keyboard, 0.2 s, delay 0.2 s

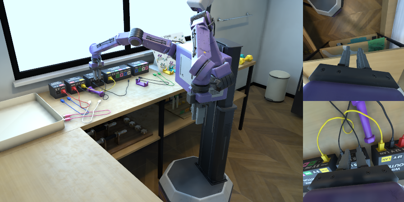R -390 708 1790, -4 100 4, -80 -1 -61, 21. L 181 525 896, 0 100 0, 34 0 -94, 24. Base. Camera 801, 0 45 89, 100 0 0

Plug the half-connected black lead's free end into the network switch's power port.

R> d37 w26 e6 z5
